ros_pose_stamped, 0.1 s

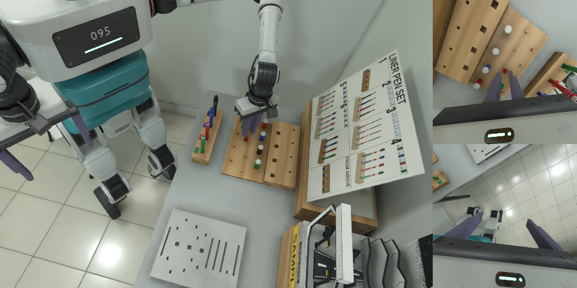R 298 -224 261, 0 0 -100, 0 -100 0, 128. L 430 304 59, -1 -1 -100, -25 -97 1, 22. Base. Camera 747 -195 817, -38 41 -83, 66 75 7
right_pose: {position: {x: 0.2975, y: -0.2242, z: 0.2614}, orientation: {x: -1.000, y: 0.000, z: 0.000, w: 0.000}}
right_gripper: {position: 0.1280}
left_pose: {position: {x: 0.4303, y: 0.3041, z: 0.0594}, orientation: {x: 0.992, y: -0.127, z: -0.005, w: 0.003}}
left_gripper: {position: 0.0216}
base: {forward: 0.0000, left: 0.0000, turn_left: 0.000}

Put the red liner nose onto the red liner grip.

right_pose: {position: {x: 0.2974, y: -0.2245, z: 0.2615}, orientation: {x: -1.000, y: 0.000, z: 0.000, w: 0.000}}
left_pose: {position: {x: 0.4310, y: 0.3035, z: 0.0518}, orientation: {x: 0.992, y: -0.128, z: 0.000, w: 0.002}}
